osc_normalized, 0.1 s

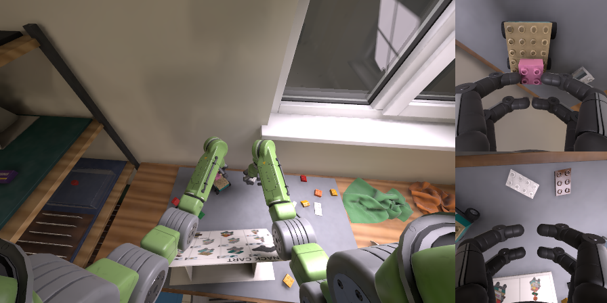R 508 -164 109, 0 0 -100, -16 -99 0, 16, tips 18 -16 131, 18 16 131, -18 16 131, -18 -16 131. L 572 41 106, 15 8 -98, -55 83 -2, 25, tips 19 20 131, 18 -21 132, -18 -9 126, -18 9 126. Base. Camera 109 -5 875, 61 -3 -79, -5 -100 0

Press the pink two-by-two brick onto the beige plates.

[0.000, 0.000, 0.000, 0.000, 0.000, 0.000, 0.75, 0.000, 0.000, 0.000, 0.000, 0.000, 0.000, 0.000, 0.000, 0.000, 0.000, 0.000, 0.000, -0.003, -0.014, -0.007, 0.000, 0.000, 0.000, 0.84, 0.000, 0.000, 0.000, 0.000, 0.000, 0.000, 0.000, 0.000, 0.000, 0.000, 0.000, 0.000, 0.000, 0.000, 0.000]
